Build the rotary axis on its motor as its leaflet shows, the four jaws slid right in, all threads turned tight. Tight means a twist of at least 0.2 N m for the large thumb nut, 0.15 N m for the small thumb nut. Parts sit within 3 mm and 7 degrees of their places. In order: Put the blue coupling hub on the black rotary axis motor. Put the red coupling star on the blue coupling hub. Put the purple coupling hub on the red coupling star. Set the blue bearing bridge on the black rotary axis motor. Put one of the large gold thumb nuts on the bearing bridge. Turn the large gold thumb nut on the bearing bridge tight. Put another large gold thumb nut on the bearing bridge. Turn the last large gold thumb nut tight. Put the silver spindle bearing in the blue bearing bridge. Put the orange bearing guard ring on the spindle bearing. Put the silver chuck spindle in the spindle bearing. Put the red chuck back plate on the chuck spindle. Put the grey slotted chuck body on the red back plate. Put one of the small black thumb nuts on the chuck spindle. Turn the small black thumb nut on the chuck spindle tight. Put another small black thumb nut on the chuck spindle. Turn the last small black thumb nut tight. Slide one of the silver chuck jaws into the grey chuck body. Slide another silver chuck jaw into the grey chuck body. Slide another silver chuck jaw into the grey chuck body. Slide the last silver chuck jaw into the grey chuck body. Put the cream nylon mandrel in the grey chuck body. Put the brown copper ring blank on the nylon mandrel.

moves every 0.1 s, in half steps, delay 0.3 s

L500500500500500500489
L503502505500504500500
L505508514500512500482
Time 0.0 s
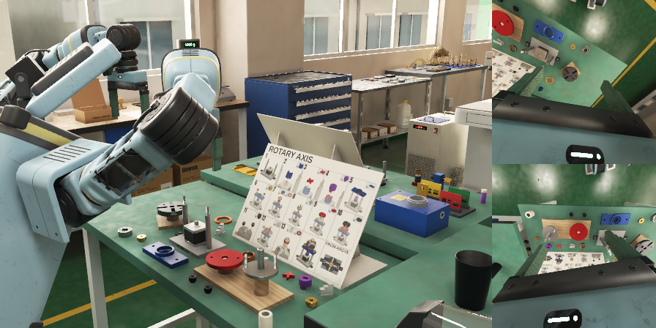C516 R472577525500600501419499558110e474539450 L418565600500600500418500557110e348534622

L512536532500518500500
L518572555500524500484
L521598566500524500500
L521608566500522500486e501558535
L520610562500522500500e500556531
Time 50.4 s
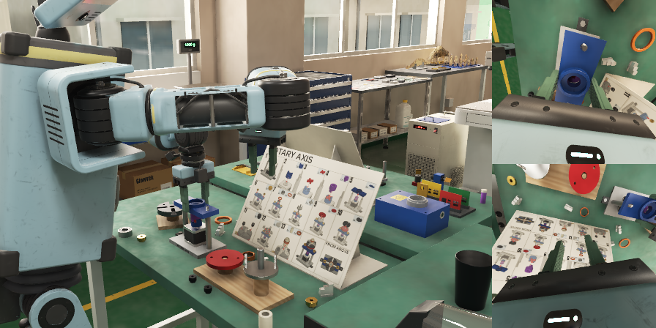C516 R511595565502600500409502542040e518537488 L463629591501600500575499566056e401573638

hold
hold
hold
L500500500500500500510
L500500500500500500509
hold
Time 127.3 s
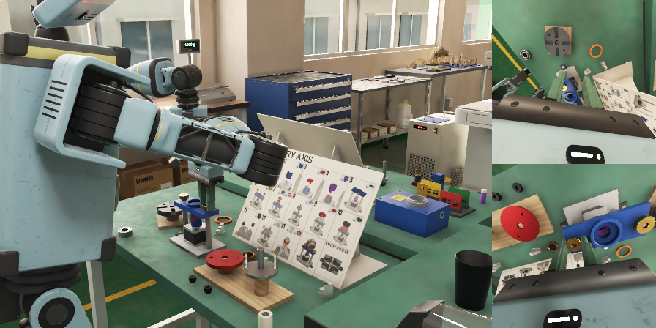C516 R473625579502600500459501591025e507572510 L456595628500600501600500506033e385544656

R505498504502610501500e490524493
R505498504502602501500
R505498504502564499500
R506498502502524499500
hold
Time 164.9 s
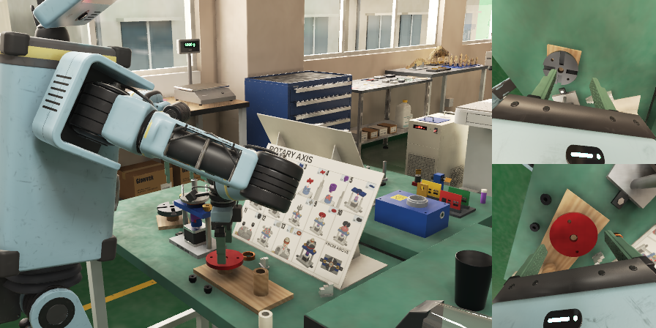C516 R486642545501600499508500600110e512571474 L445625641500600501598500522064e371559658

hold
R500508500
R499516498
R499524498e498504501
R500526500e499504504
R502520501
R501512498
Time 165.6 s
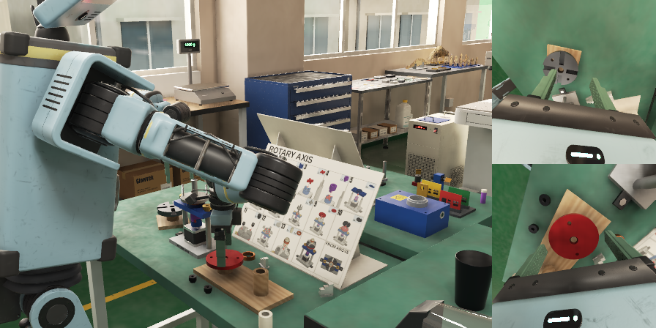C516 R486645545501600499508500600110e511572474 L445625641500600501598500522064e371559658

R500504500
hold
hold
R500500500500500500460
R500500500500500500460
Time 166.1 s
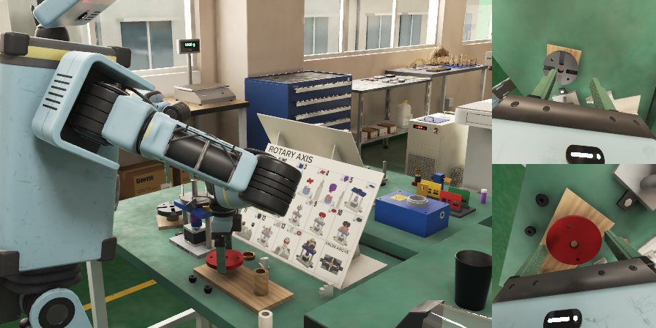C516 R486648545501600499508500600110e511573475 L445625641500600501598500522064e371559658

R500500500500500500460
R500500500500500500490
R500500500500500500490
R500500500500500500490
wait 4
R500474500 L493492509500496500500
R500444500 L482486520500492500500
R502406501 L466486540500488500500
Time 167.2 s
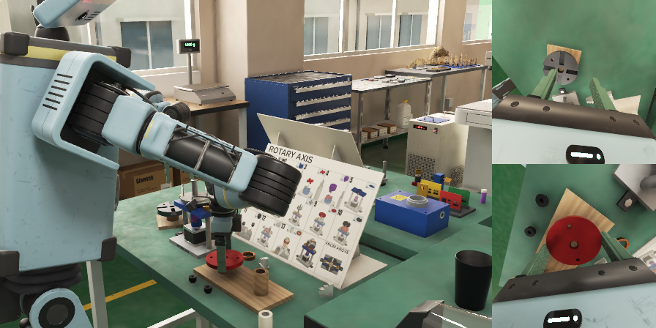C516 R486648545502600500508500600093e511573475 L445625641500600501598500522064e371559658

R498382506 L455496552500488500500
R493378533e518450538 L457504550500488500500
R488390567 L467512538498490499500
R482410595 L481512524500494500500
R479428613 L490510512
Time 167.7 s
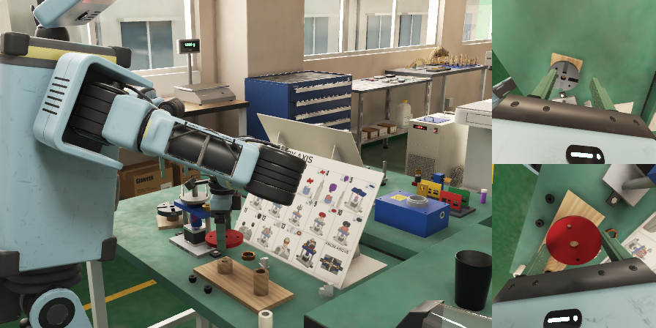C516 R486630546502600500508500600093e513566474 L438623649500600501596500529064e363557660

R477440622
R475448626 L500502500
R475456628e464472623
R474464630e455470618
R476476632e443474615
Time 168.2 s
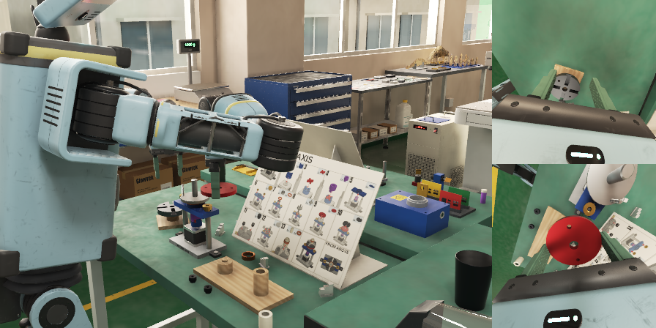C516 R480606574501600499508501600093e512558508 L433625654500600501594500534064e358557660

R477488628e433482606
R481504607e437490584
R484520579
R495526542
R500520516
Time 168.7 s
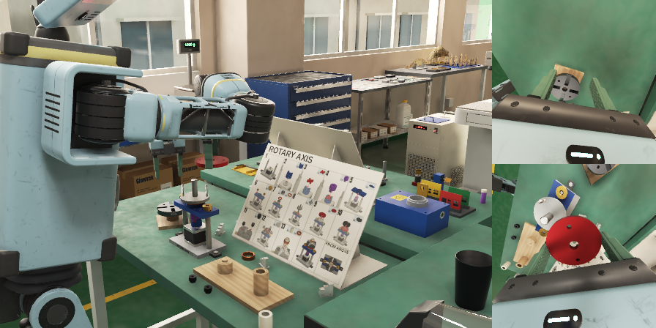C516 R474599608501600499508501600093e497552537 L433625654500600501594500534064e358557660

hold
hold
hold
R500502500
hold
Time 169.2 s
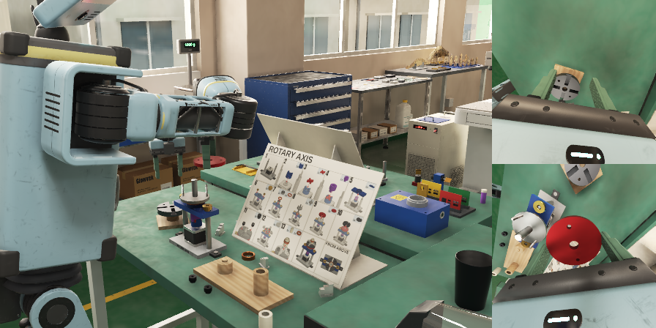C516 R472603616502600500508500600093e493553542 L433625654500600501594500534064e358557660

hold
hold
R495486480
R485478456
R474484420
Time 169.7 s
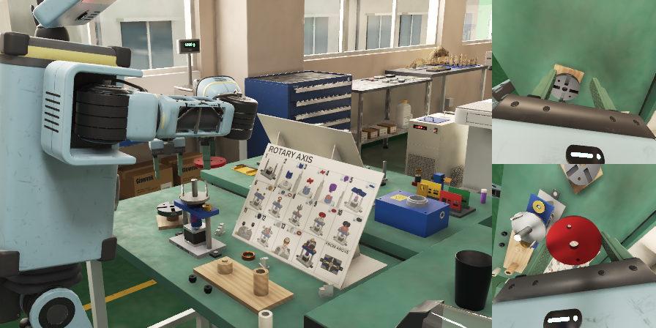C516 R472604616502600500508500600093e493553542 L433625654500600501594500534064e358557660

R465498393498498501500e549514435
R466512397e542516439
R472520422 L500500500
R484524454
R493518479
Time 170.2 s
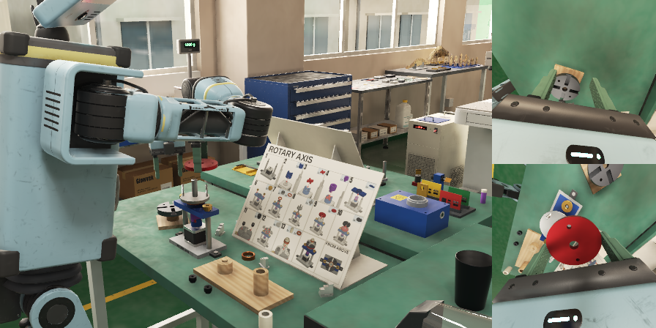C516 R466602596502600500508500600093e503555529 L433625654500600501594500534064e358557660

hold
hold
hold
hold
hold
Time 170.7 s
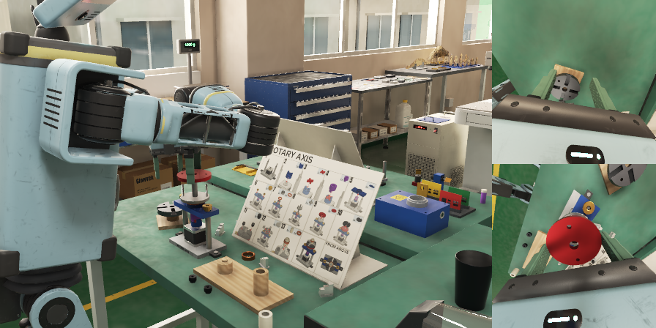C516 R463606590501600499508501600093e505558525 L433625654500600501594500534064e358557660

R499502502
R499504504502500501500
R499508502
R500510500
R500510500
R500508500
R500510500
R500510500
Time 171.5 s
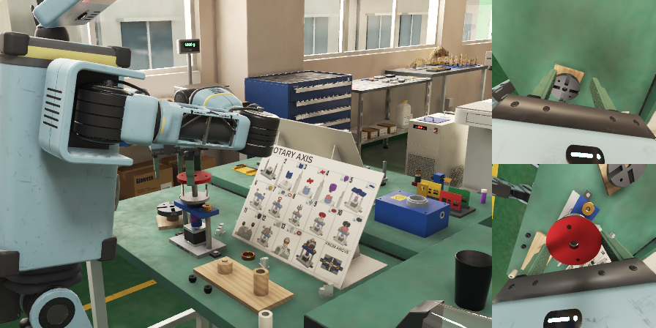C516 R463608590501600500508500600093e505560525 L433625654500600501594500534064e358557660

R500510500
R500510500
R500510500
R500508500
R500508500
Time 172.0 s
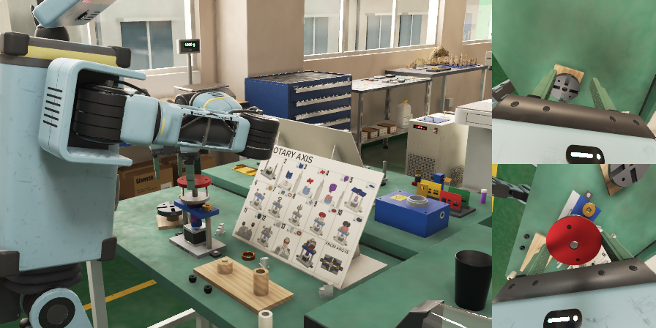C516 R463610590501600500507500600093e504561524 L433625654500600501594500534064e358557660

R500510500
R500510500
R500510500
R500510500
R500510500
